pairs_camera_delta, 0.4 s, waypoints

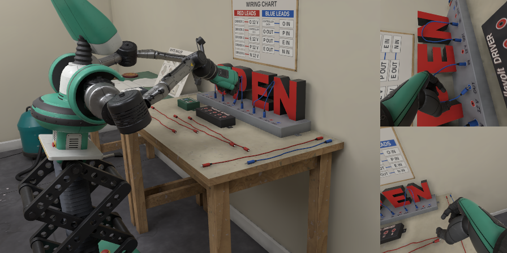R 135 -136 1441, 9 46 88, 100 -4 -9, 11, tips 15 28 124, 16 66 125, 6 43 74, -10 40 66, -22 39 59. L 195 -197 1978, 36 47 81, -90 -5 43, 12, tips 15 -29 125, 15 -67 126, 6 -44 74, -10 -40 66, -22 -39 59. Base. Camera 578, -6 -95 -31

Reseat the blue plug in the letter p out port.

R: position x=+0 y=+0 z=+1 rotation rx=-0.2 ry=-0.1 rz=+0.2 grip=+1 thumb thumb_x=+0 thumb_y=+0 thumb_z=+0 index index_x=+0 index_y=+0 index_z=+0 middle middle_x=+1 middle_y=+0 middle_z=+0 ring ring_x=+0 ring_y=+0 ring_z=+0 little little_x=+0 little_y=+0 little_z=+0 | L: position x=+25 y=+27 z=+23 rotation rx=+0.0 ry=+0.1 rz=-0.3 grip=+1 thumb thumb_x=+0 thumb_y=+0 thumb_z=+0 index index_x=+0 index_y=+0 index_z=+0 middle middle_x=+0 middle_y=+0 middle_z=+0 ring ring_x=+0 ring_y=+0 ring_z=+0 little little_x=+0 little_y=+1 little_z=+0 | base forward=+0 left=+0 turn_left=+0.0
